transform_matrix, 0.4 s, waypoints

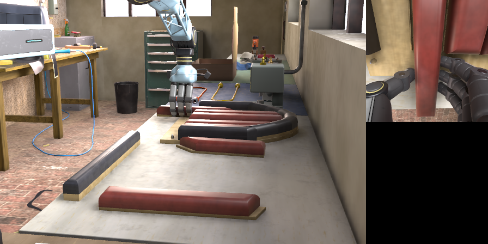R 307 823 38, 0 -4 -100, 19 -98 4, 40, tips 0 -33 175, 30 30 177, 0 31 177, -30 31 177. Camera 1007 -845 394, -38 90 -22, 92 39 0
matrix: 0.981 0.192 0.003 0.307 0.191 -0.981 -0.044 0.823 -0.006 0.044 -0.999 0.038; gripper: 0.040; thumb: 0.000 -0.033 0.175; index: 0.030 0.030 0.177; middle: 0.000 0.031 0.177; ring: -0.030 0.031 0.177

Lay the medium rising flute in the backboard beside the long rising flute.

matrix: 0.982 0.191 0.001 0.307 0.191 -0.981 -0.046 0.823 -0.007 0.045 -0.999 0.041; gripper: 0.043; thumb: 0.000 -0.034 0.175; index: 0.030 0.032 0.177; middle: 0.000 0.032 0.177; ring: -0.030 0.033 0.178
